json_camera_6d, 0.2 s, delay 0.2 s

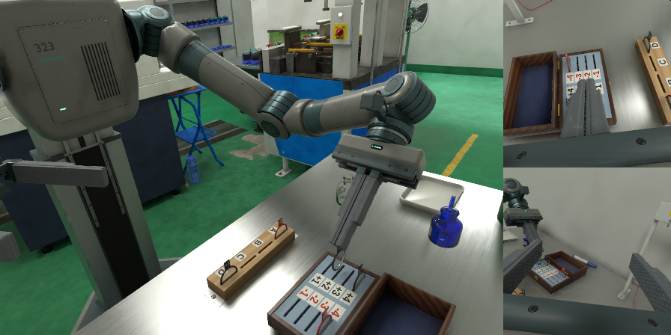R -200 38 327, 99 5 -12, -13 39 -91, 128. L 135 110 485, -47 87 -17, -72 -27 64, 0. Camera 428, -9 -88 -47
{"right": {"position": [-0.200, 0.038, 0.327], "rotation": [-0.006, -0.920, -0.392, -0.132, 0.389, -0.912], "gripper": 0.128}, "left": {"position": [0.135, 0.110, 0.485], "rotation": [-0.507, -0.419, -0.753, -0.724, -0.267, 0.636], "gripper": 0.000}}

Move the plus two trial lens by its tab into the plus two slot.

{"right": {"position": [-0.200, 0.038, 0.327], "rotation": [-0.007, -0.920, -0.391, -0.132, 0.388, -0.912], "gripper": 0.128}, "left": {"position": [0.136, 0.114, 0.486], "rotation": [-0.509, -0.416, -0.753, -0.727, -0.260, 0.635], "gripper": 0.000}}
